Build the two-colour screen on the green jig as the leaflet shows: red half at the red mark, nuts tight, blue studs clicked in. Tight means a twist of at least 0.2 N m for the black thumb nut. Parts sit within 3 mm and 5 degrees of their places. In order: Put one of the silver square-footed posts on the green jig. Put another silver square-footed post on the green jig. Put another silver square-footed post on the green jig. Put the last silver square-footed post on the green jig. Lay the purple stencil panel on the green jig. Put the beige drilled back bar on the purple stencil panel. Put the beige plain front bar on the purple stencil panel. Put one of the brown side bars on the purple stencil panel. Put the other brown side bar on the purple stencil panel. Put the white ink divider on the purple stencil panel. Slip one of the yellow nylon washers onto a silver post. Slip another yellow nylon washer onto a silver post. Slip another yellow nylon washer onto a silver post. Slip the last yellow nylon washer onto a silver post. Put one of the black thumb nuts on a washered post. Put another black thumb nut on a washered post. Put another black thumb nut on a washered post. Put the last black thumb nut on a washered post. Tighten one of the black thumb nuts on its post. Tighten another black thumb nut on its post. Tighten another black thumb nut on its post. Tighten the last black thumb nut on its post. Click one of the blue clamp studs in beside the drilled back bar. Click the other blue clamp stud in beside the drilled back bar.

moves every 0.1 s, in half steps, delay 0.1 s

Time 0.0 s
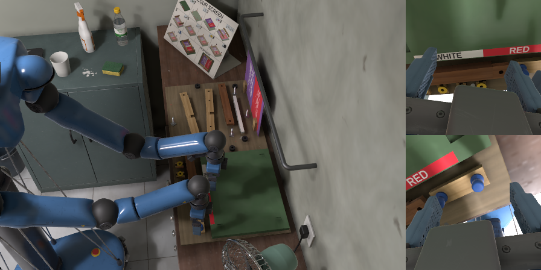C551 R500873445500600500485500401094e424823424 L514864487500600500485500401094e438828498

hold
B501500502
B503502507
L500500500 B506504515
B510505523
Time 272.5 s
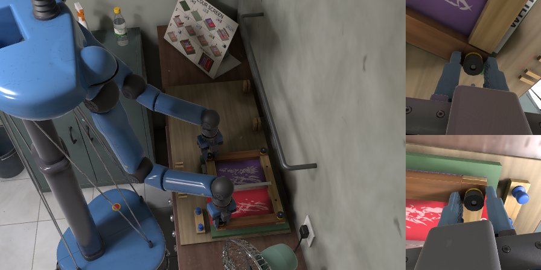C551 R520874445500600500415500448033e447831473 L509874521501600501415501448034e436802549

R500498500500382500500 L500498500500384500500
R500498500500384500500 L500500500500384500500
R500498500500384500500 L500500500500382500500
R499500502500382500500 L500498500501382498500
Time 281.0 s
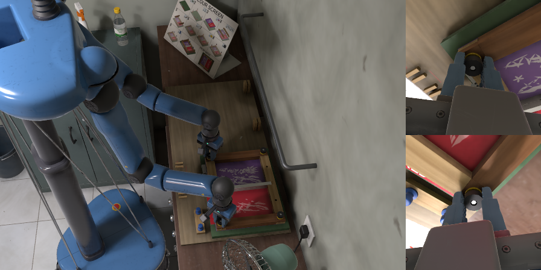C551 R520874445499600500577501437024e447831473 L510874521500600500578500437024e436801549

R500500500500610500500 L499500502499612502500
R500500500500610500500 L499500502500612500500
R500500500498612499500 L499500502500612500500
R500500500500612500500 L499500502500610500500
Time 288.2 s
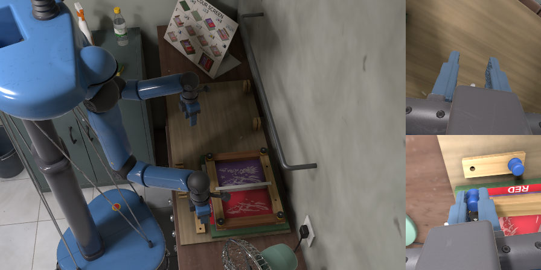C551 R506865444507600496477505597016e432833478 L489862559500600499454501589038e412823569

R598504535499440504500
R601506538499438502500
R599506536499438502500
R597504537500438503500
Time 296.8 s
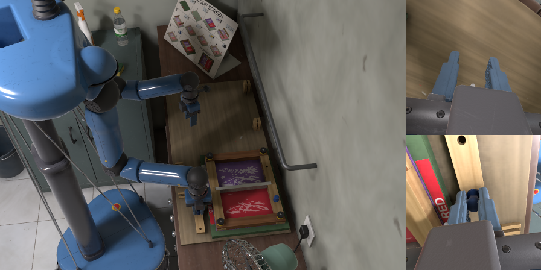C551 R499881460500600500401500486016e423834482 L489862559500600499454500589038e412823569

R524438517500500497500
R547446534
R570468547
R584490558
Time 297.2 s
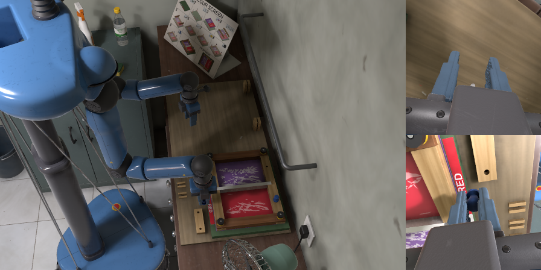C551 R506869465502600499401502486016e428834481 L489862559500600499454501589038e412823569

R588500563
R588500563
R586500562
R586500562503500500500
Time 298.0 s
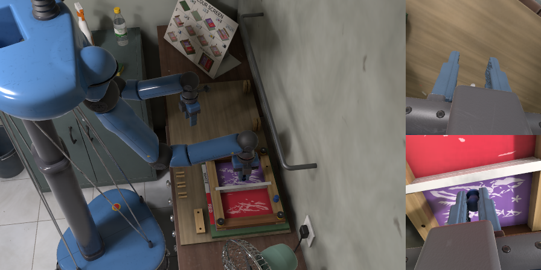C551 R545869492500600499401500486016e464825484 L489862559500600500454500589038e412823569

R587500560503500500500
R584500558
R568502546
R546506532
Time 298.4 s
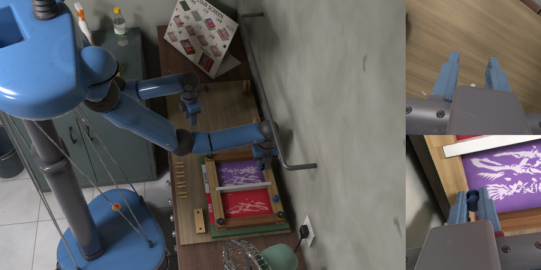C551 R564869505500600500401500486016e483813491 L489862559500600499454500589038e412823569

R523506516
R507502505500500500500
hold
hold
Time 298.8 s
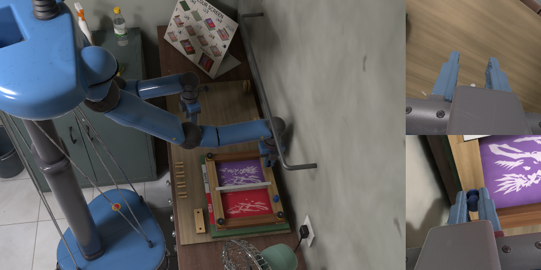C551 R568870508500600500401500486016e490806493 L489862559500600499454500589038e412823569

R500500497
hold
hold
R498500499
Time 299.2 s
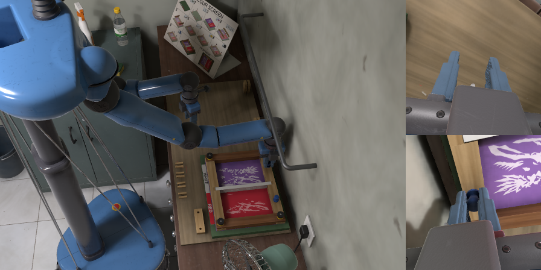C551 R568870508500600500401500486016e490806493 L489862559500600499454500589038e412823569

hold
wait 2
R498502506
R498506513
R499510512
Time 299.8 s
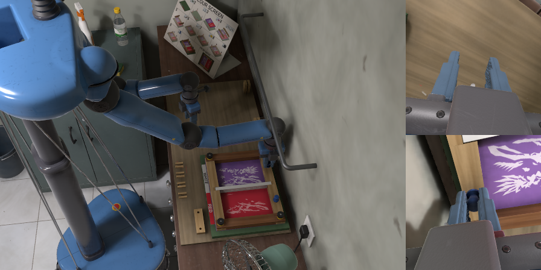C551 R568870508500600500401500486016e490806493 L489862559500600499454500589038e412823569

R499512504
R500516500
R500520500
R500522500
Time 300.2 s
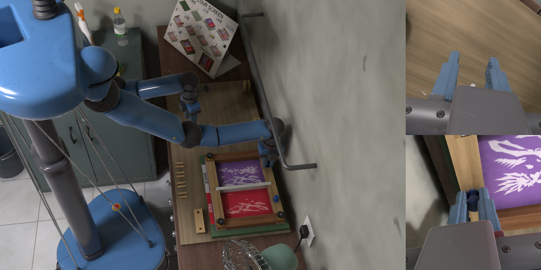C551 R568873510500600500401500486016e490806494 L489862559500600499454501589038e412823569

R498524499
R498526499
hold
hold
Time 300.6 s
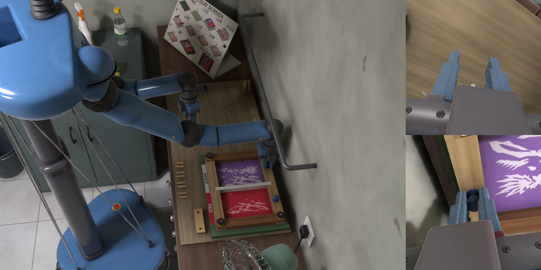C551 R568874510501600500401501486016e491805494 L488861559500600499454501589038e412823569

hold
hold
hold
R498508499
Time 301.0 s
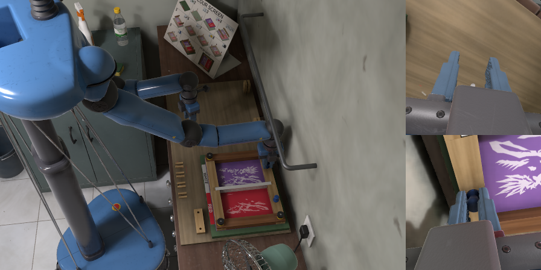C551 R568875510500600500401501486016e491805494 L488861559500600499454501589038e412823569

R498496499
R500494500
hold
hold
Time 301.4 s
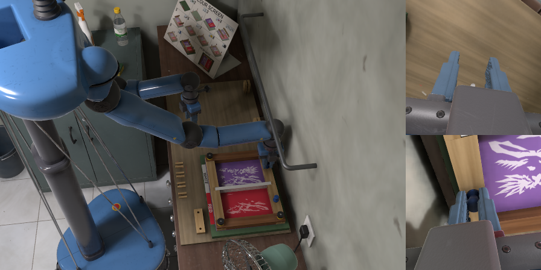C551 R568875510499600500401499486016e490806494 L490862559500600499454500589038e413824569

hold
hold
R500494500
hold
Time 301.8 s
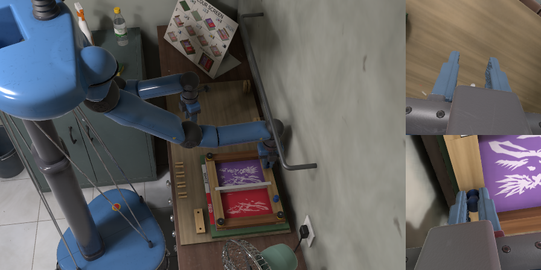C551 R568874510500600500401500486016e490806494 L489862559500600499454500589038e413823569

hold
R500498500
R500502500500500500518
hold
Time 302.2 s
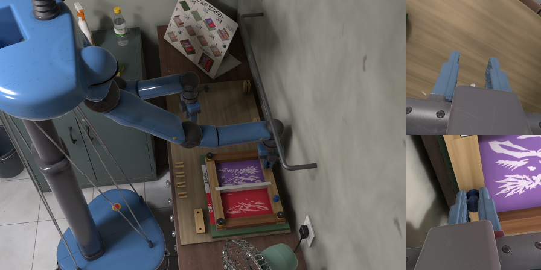C551 R568875510500600500401500486016e490806494 L489862559500600499454500589038e413823569

R498500499
hold
hold
hold
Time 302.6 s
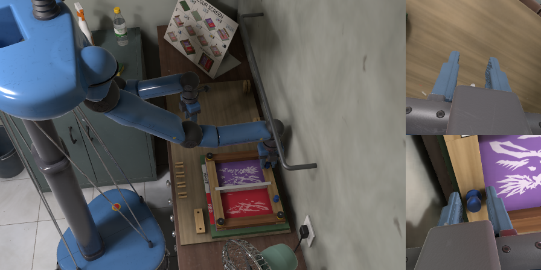C551 R568875510500600500401500486034e490806494 L489862559500600499454500589038e412823569

R498496499
R496476499
R488458499501500498500
R468454497502500494500
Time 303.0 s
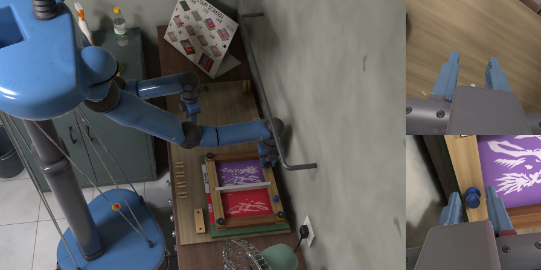C551 R568871510500600500401500486034e490806494 L489862559500600499454500589038e412823569

R449456493503500490500
R434456490503500485500
R422456489504500483500
R415456488504500483500
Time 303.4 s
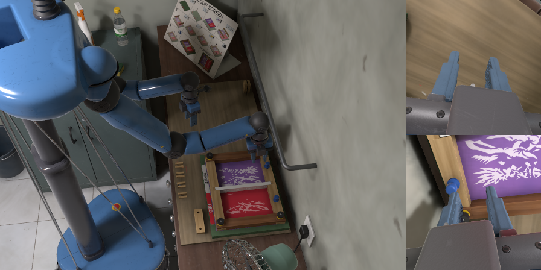C551 R556861508510599503401510487034e476818492 L489862559500600499454500589038e413823569

R417454490504500483500
R418454488504500483500
R418456488504500483500
R418456488504500483500
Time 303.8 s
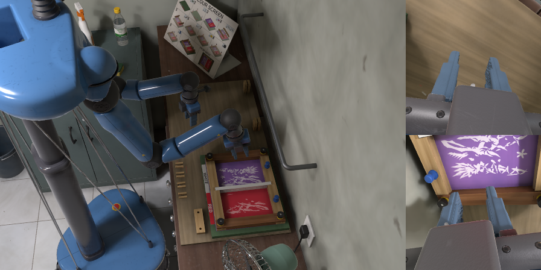C551 R538851506523597506404524487034e456828488 L489862559500600499454500589038e413823569

R418454488503500485500
R428460491502500487500
R445470495503500490500
R465482497502500494500
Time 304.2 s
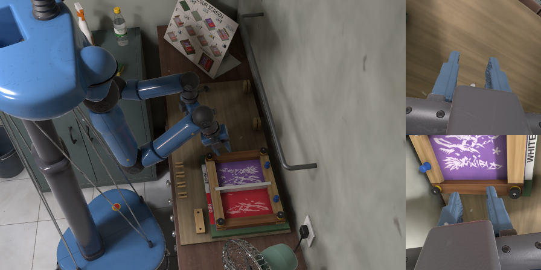C551 R521841504535593508407536488034e439833484 L489862559500600499454500589038e413823569

R487492498
R498500499500500500500
hold
hold
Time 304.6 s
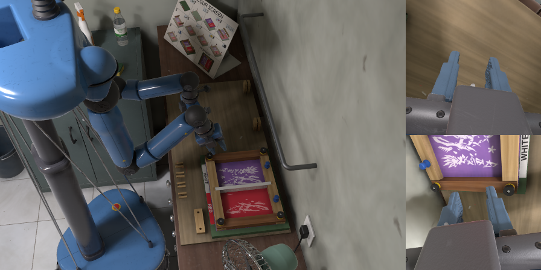C551 R518840503537593509408538488034e435833483 L489862559500600499454500589038e412823569

hold
hold
R497498500
R499498502
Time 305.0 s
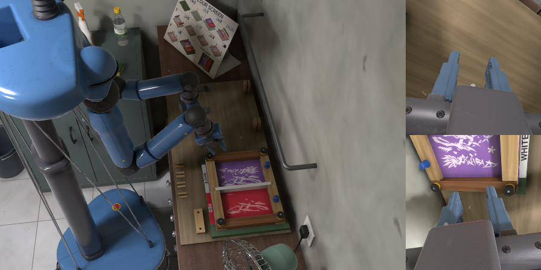C551 R518840503537593509408537488034e435833483 L489862559500600499454500589038e413823569

hold
hold
hold
hold
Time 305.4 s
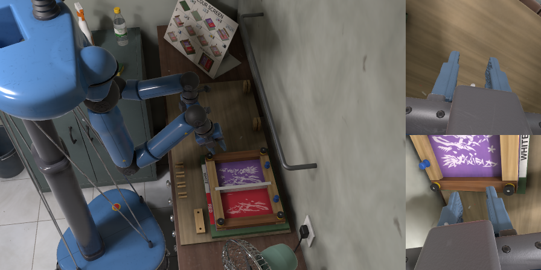C551 R518840504536593509408537488034e435833483 L489862559500600499454500589038e412823569

hold
hold
hold
hold
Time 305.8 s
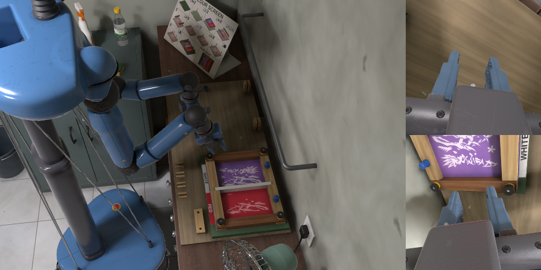C551 R518840504537593509408537488034e435833483 L489862559500600499454500589038e412823569

hold
hold
hold
hold
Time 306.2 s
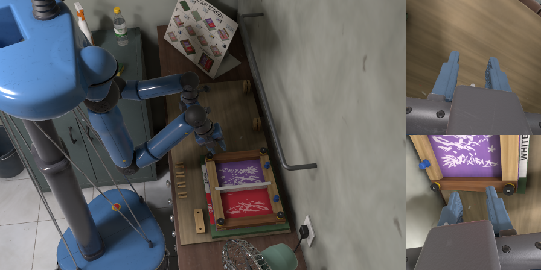C551 R518840504537593509408537488034e435833483 L489862559500600499454500589038e412823569

done
